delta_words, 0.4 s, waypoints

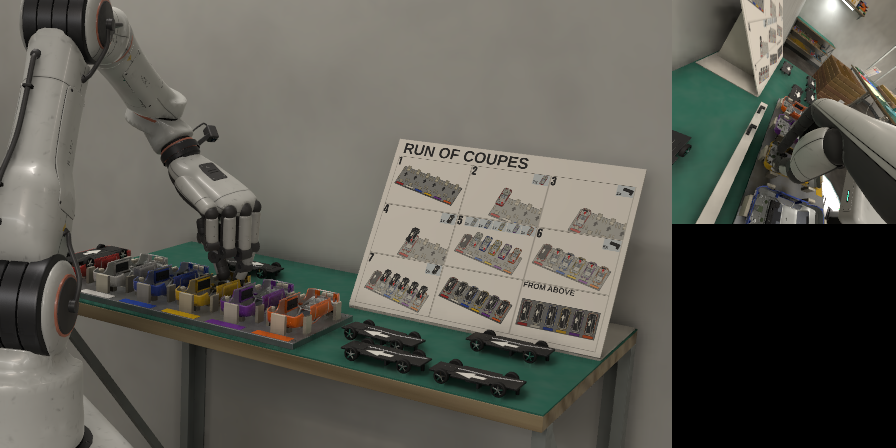R -149 453 1696, 6 100 3, 80 -3 -60, 1, tips 22 51 177, 23 83 179, 9 62 99, -14 57 92, -30 56 81. Base. Camera 497, 1 21 98, 100 -5 0

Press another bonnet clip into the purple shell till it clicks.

R right 3 up 24 away 4 tipaway 0 open 1t500500500i500500500m500500505r500501501l501499504 B500500500
